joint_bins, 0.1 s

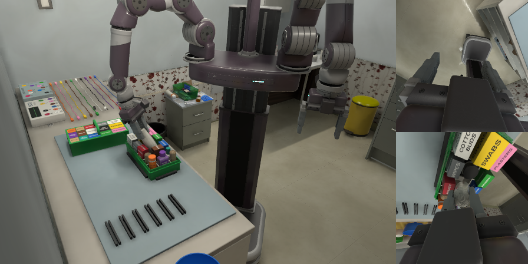R joints 38 39 39 91 24 29 35, 318 -336 144, -9 31 -95, -99 8 11, 31. L joints 16 10 33 106 0 30 -16, 377 277 300, -1 0 -100, 0 -100 0, 94. Torso joints 871. Base. Camera 1185 134 718, -83 -24 -50, -28 96 2

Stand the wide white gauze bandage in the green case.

120 130 123 130 110 128 164 84 128 128 128 128 128 128 128 255 128 128 128 128
